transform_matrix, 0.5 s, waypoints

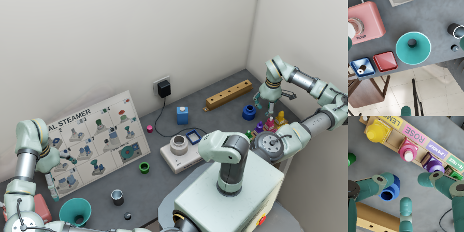R 234 -558 138, 0 1 -100, 22 98 1, 37, tips 0 -27 147, 23 13 147, -23 13 147. L 515 286 285, 0 0 -100, 0 -100 0, 142, tips 0 82 147, 71 -41 147, -71 -41 147. Base. Camera -239 459 1378, 45 -45 -77, -72 -70 -2
right matrix: -0.976 0.217 0.000 0.234 0.217 0.976 0.007 -0.558 0.002 0.007 -1.000 0.138; gripper: 0.037; thumb: 0.000 -0.027 0.147; index: 0.023 0.013 0.147; middle: -0.023 0.013 0.147
left matrix: 1.000 0.001 -0.002 0.515 0.001 -1.000 0.001 0.286 -0.002 -0.001 -1.000 0.285; gripper: 0.142; thumb: 0.000 0.082 0.147; index: 0.071 -0.041 0.147; middle: -0.071 -0.041 0.147
base: 0.000 0.000 0.000

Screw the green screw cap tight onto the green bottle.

right matrix: -0.589 -0.808 0.000 0.245 -0.808 0.589 0.002 -0.598 -0.001 0.001 -1.000 0.125; gripper: 0.036
left matrix: 1.000 0.000 0.000 0.515 0.000 -1.000 0.000 0.287 0.000 0.000 -1.000 0.284
